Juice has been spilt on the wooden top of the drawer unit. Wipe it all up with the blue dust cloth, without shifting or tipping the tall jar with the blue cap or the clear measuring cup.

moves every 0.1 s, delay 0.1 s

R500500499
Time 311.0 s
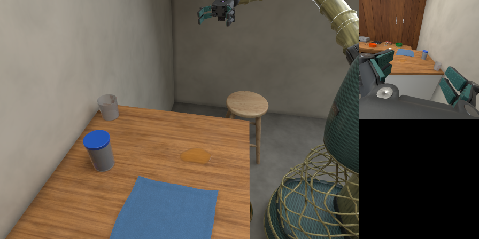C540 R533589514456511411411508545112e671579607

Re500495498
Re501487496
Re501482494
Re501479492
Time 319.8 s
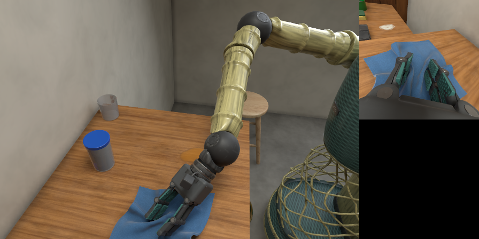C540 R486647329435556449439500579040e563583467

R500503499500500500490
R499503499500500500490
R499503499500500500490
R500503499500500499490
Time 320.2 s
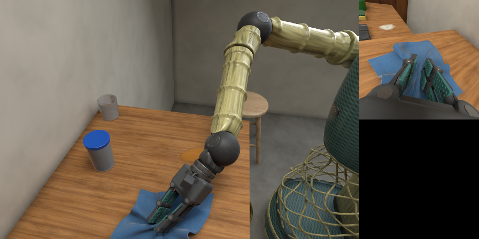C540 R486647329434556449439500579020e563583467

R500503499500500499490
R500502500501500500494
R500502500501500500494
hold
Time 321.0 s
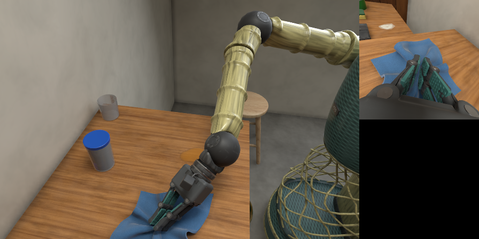C540 R486647329435557450439500579009e563583466

R501492504
R503481511500501499500
R507474521500503499500
R511472530
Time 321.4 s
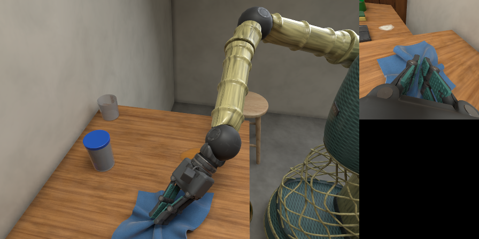C540 R488639335434557451441500581009e564577471

R512478537501503499500
R512486541501503499500
R514494542500503499500
R514500543500503499500
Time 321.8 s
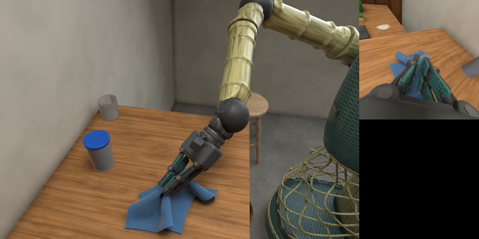C540 R493633351433558454444500583009e567569488

R514508543501503499500
R513514540501503499500
R511520534501503499500
R508524527501503499500
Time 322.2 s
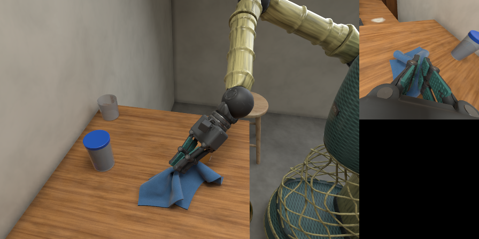C540 R499640369431559457447500585009e568569503

R506522518
R504517510500501499500
R501509505
R501505502
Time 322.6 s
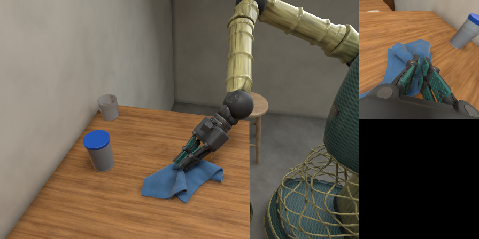C540 R501645373431559458448501586009e567573508

R500504500501501499500
hold
hold
R501504501
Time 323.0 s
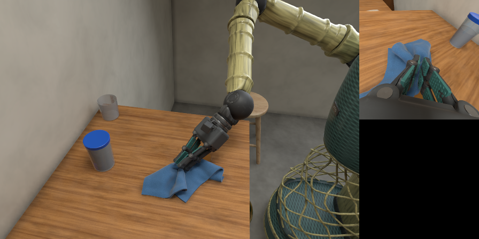C540 R501645373431559459449500586009e568573508

R503504507
R506503514
R508503520501502499500
R508503523
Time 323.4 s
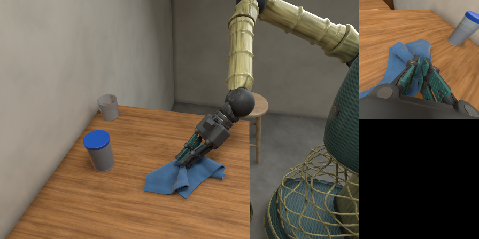C540 R503645379431559459449500586009e569572513

R508503523
R509503524501501499500
R509503525501502499500
R509503525
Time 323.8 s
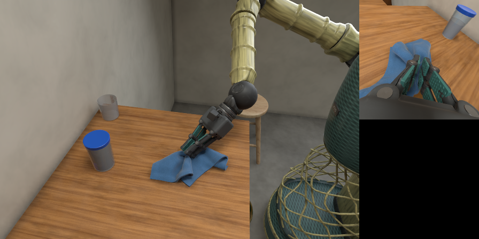C540 R507645389430560460451500587009e572571522

R510502524501502499500
R510502524
R510503524501502499500
R513503523
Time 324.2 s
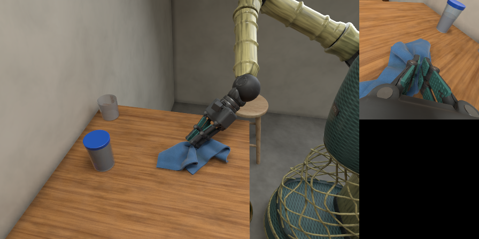C540 R512645400430560462452500588009e576570531

R518502521
R523502516
R528503504501500498500
R530502492501499498500
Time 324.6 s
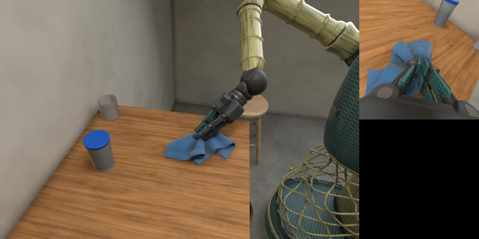C540 R521645405430560462452500588009e579569538

R524502479501498499500
R515502469500498499500
R503503463500498499500
R493503462500498500500
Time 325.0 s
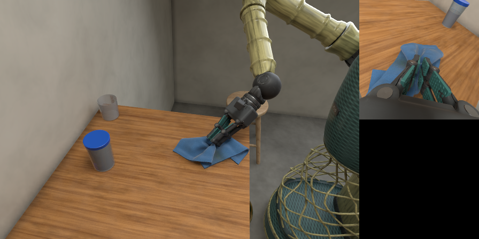C540 R527645392432561460450500586009e576568528

R487502462499498500500
R485502463
R483502464499499501500
R481502466499499501500
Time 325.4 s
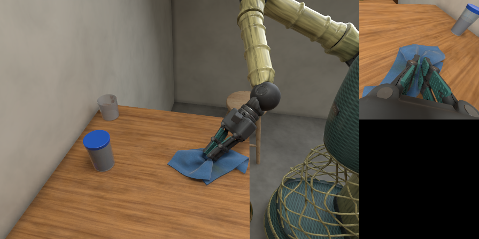C540 R521645379432561459448500585009e571569515

R474503475
R467503486
R464502500499501501500
R465503511
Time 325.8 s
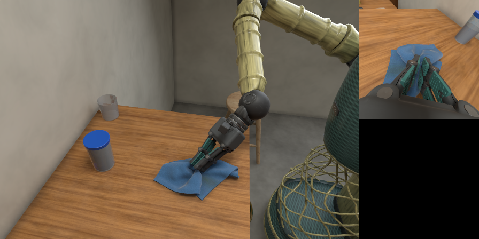C540 R509645373432560459448500586009e568571508

R471502521500502501500
R479502529500503500500
R492503535500503500500
R503503537500502500500
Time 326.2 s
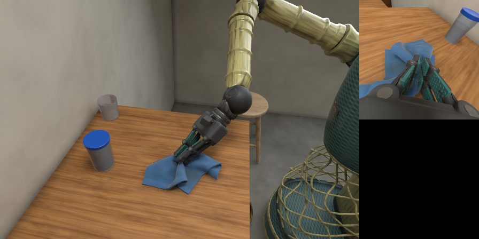C540 R501645384430560460451500587009e570572517

R510502538500502500500
R513502536501502499500
R516503534501502499500
R520502531501502499500
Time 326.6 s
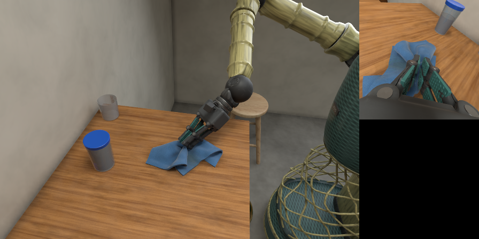C540 R506645399430560461452501588009e575572531

R527502520
R531503507501500498500
R528503488501499499500
R520502474501498499500
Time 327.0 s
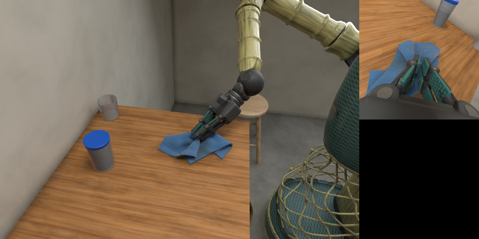C540 R518645403430560462452500588009e578570536

R507502466
R495503463500498499500
R488503462499498500500
R485502463
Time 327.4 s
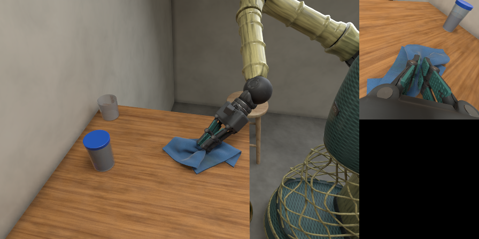C540 R517645388431561460450500587009e573569523

R485503464499498500500
R485503465
R486502469499499501500
R488502473499499501500
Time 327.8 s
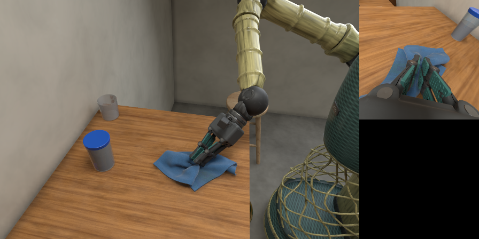C540 R511645375432560459448500586009e569571510

R493502483
hold
hold
hold
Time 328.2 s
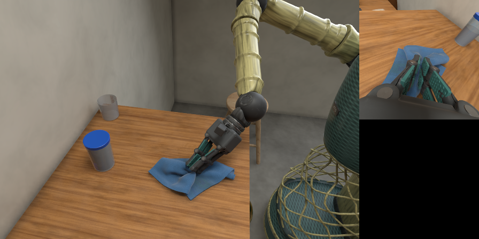C540 R510645371432560458448500585009e568572507

hold
hold
R495499489500499500500
R490495478500498500500
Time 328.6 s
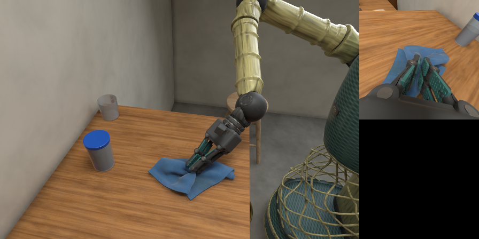C540 R509645369432560458447500585009e567572505

R485494467499497500500
R483494462499497501500
R482496461499497501500
R482497459499497502500
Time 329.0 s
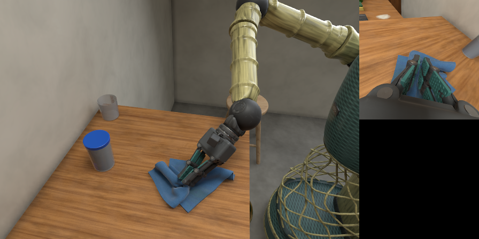C540 R501643352434559454443500582009e565573492

R482500459499496502500
R482501460499496501500
R483502464499497501500
R486504468499497501500
